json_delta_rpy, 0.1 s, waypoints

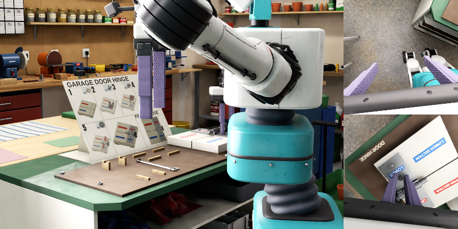R 174 -661 61, 1 0 -100, 96 28 0, 19. L 280 220 283, 0 0 -100, 0 -100 0, 128. Base. Camera 85 1201 437, 16 -97 -17, -99 -16 0

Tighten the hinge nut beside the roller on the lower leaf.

{"right": {"position": {"x": 0.0, "y": -0.4, "z": 0.8}, "rotation": {"roll": 0.0, "pitch": 0.1, "yaw": 3.5}, "grip": 0.00}, "left": {"position": {"x": 0.7, "y": 0.5, "z": -0.1}}, "base": {"forward": 0.0, "left": -0.1, "turn_left": 0.0}}
